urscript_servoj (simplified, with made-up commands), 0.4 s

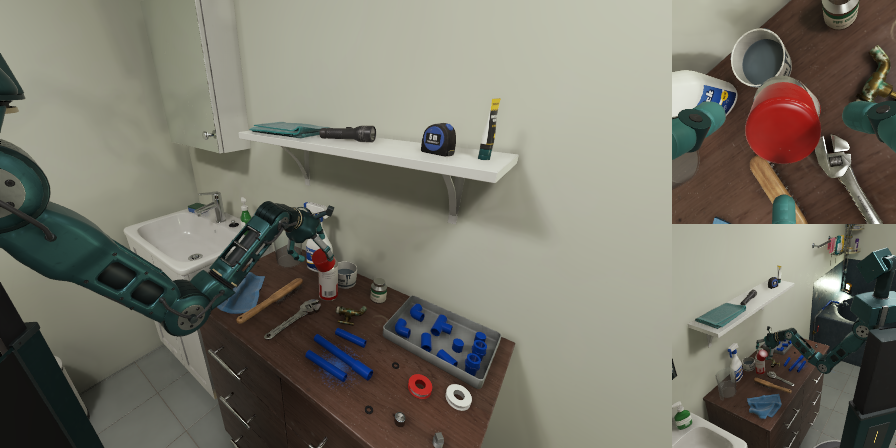R joints -42 24 100 18 -59 150, 493 402 198, 38 31 -87, -31 -84 -44, 91, tips 0 -54 152, 47 27 152, -46 27 153. Torso joints 731. Camera 464 -391 654, 10 90 -42, 99 -11 0
servoj([-0.7277, 0.4188, 1.7533, 0.3059, -1.0318, 2.6242])
rq_move(98)
set_thumb([0.000, -0.054, 0.152])
set_index([0.047, 0.027, 0.152])
set_middle([-0.046, 0.027, 0.153])
set_torso([0.731])

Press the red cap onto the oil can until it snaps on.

servoj([-0.7254, 0.4153, 1.6965, 0.3220, -0.9678, 2.5986])
rq_move(97)
set_middle([-0.047, 0.027, 0.153])
